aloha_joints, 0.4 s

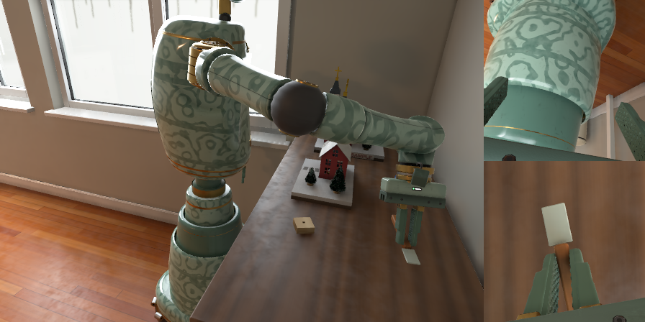R joints 89 57 -99 84 -145 106 92, 503 -462 915, -5 -38 -92, -100 9 1, 13. L joints -42 17 14 93 -136 78 -149, 45 292 626, -1 -58 -82, 100 0 -1, 110. Torso joints 340. Base. Camera 203 -1008 1323, -7 91 -41, 100 9 1
[-0.738, 0.305, 0.238, 1.619, -2.365, 1.357, -2.599, 1.00, 1.546, 0.990, -1.722, 1.466, -2.530, 1.855, 1.611, 0.12, 0.340, 0.000, 0.000, 0.000]

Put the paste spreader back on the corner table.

[-0.738, 0.305, 0.239, 1.619, -2.365, 1.357, -2.600, 1.00, 1.438, 0.896, -1.681, 1.183, -2.499, 1.756, 1.666, 0.00, 0.340, 0.000, 0.000, 0.000]
